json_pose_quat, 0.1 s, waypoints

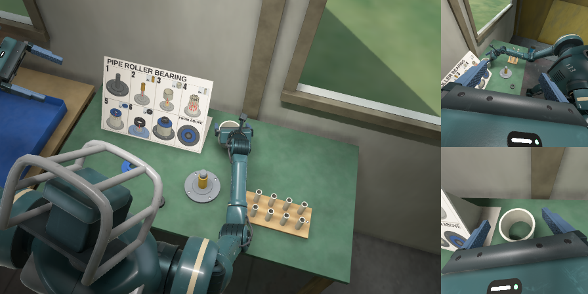R 709 -162 109, 79 28 -55, 32 -95 -1, 110. L 370 264 563, 15 -91 -40, -99 -13 -8, 110. Base. Camera -162 -266 1262, 55 9 -83, 26 -96 7
{"right": {"position": [0.709, -0.162, 0.109], "rotation": [0.084, -0.868, -0.141, -0.469], "gripper": 0.110}, "left": {"position": [0.370, 0.264, 0.563], "rotation": [0.338, 0.614, -0.568, 0.432], "gripper": 0.110}, "base": [0.000, 0.000, 0.000]}

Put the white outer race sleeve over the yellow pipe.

{"right": {"position": [0.709, -0.162, 0.107], "rotation": [0.084, -0.867, -0.144, -0.470]}, "base": [0.000, 0.000, -0.001]}
